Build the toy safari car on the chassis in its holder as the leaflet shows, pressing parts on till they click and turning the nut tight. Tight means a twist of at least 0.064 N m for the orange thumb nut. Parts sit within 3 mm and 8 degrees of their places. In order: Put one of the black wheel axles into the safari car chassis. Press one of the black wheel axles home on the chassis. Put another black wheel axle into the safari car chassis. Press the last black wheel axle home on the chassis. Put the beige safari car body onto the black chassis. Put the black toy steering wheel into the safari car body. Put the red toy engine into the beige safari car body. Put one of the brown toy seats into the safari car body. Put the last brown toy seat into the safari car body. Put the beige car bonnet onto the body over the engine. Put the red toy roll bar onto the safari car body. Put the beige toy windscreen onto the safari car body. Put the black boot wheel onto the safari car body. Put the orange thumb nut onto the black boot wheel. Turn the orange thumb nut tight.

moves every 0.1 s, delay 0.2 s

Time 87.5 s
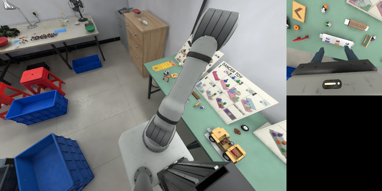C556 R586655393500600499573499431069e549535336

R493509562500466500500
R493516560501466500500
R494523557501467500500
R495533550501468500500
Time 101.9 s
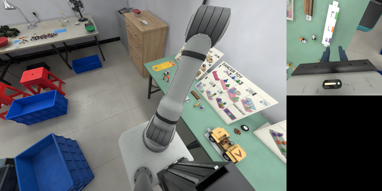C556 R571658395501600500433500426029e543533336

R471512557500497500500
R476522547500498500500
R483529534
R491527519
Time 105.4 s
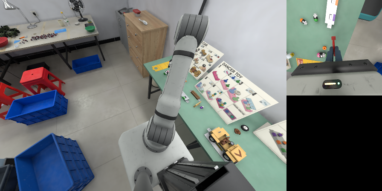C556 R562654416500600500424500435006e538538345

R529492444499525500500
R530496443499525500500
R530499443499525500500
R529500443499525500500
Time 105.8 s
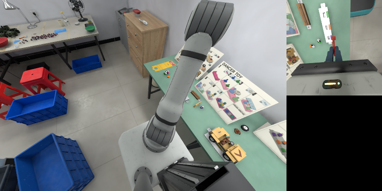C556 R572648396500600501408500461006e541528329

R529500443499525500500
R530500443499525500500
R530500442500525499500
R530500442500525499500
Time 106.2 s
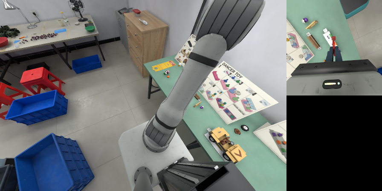C556 R585647371499600500400499500006e544524317

R529500442499525500500
R530501443499525500500
R530501443499525500500
R530500443499525499500
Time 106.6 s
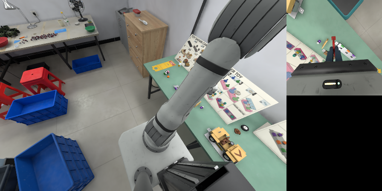C556 R597647347499600501406499535006e547521306

R530500442499525499500
R530500443499525500500
R530500442499524500500
R530500442499523500500
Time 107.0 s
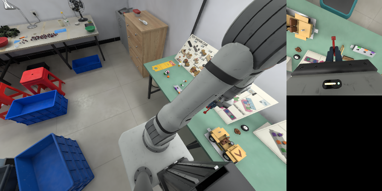C556 R609647325500600501424499565006e551520297

R530502442499519500500
R530504444499515500500
R526511452499509499500
R520517463499504499500
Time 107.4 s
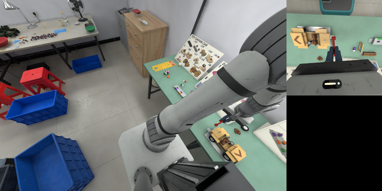C556 R621647302499600501449499586006e557522289

R512518478
R506513490
R502507498
R500504500
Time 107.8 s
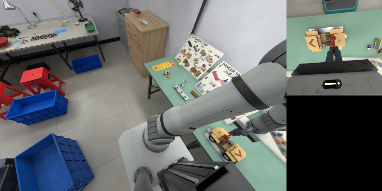C556 R629653286500600500456500590006e566526284

hold
hold
hold
hold
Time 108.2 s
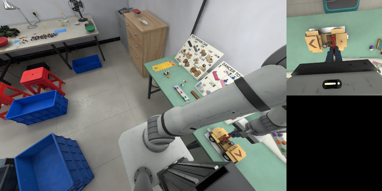C556 R630655286500600500456500590006e567527283

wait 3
R501508501500501500500
R502515501
R502521501
R501521500
R500518500
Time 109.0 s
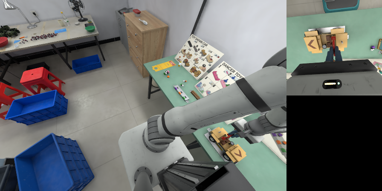C556 R630657286500600500457500590006e570528284

R500514500
R500510500
R499508500
R499507500
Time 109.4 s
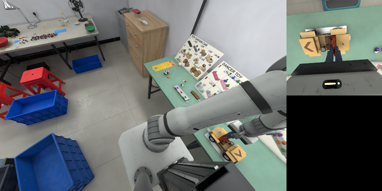C556 R630664286500600500457500590006e575531284

hold
hold
R499502500
R499499500
R499498500
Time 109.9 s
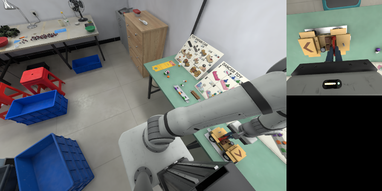C556 R631666286501600500457500590006e576532284

hold
hold
R500501500
R500505500
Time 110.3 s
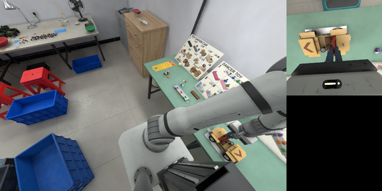C556 R630665286500600500457500590006e575531284

R500507500
R500506500
hold
hold
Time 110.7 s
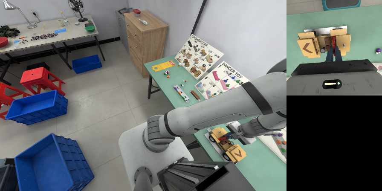C556 R630667286500600500457500590006e576532284

R500503500
R500505500
R500506500
R500506500
hold
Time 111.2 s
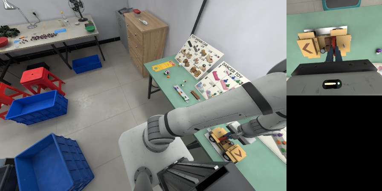C556 R630667286500600500457500590006e577532284

hold
R500503500
R500500500
R500498500
R500496500
hold
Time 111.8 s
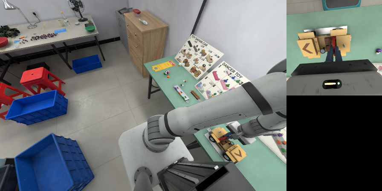C556 R630667286500600500457500590006e576532284

R500497500
hold
hold
hold
R500502501
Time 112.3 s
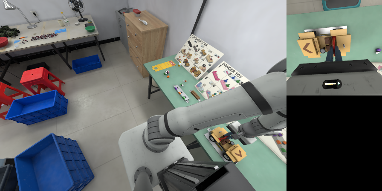C556 R630666286500600500457500590006e576532284

R500504501
R500504500
R500502500500500500513
hold
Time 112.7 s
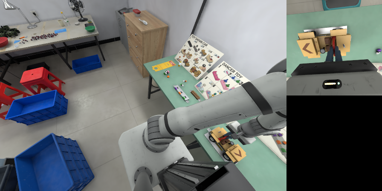C556 R630667286500600500457500590006e576532284

hold
hold
hold
hold
